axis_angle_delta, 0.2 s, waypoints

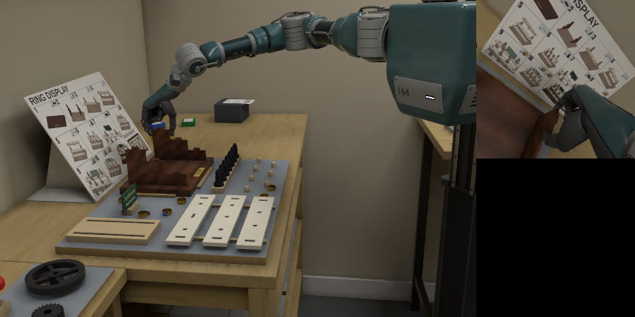R 487 -577 121, -5 -7 -100, 86 -52 -1, 29, tips 15 15 124, 15 75 125, 6 44 67, -9 40 59, -21 39 53. Base. Camera 782 802 478, -34 -89 -30, -93 37 -4

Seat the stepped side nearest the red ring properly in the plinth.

position: -0.2 -0.6 0.0; rotation: 0.89 -0.45 -0.01 3.0; gripper: 1.4; thumb: 0.1 1.5 -0.3; index: 0.2 -1.6 -0.3; middle: 0.0 0.0 -0.3; ring: -0.1 0.1 -0.2; little: 0.0 0.1 -0.2
base: 0.0 0.0 -0.1
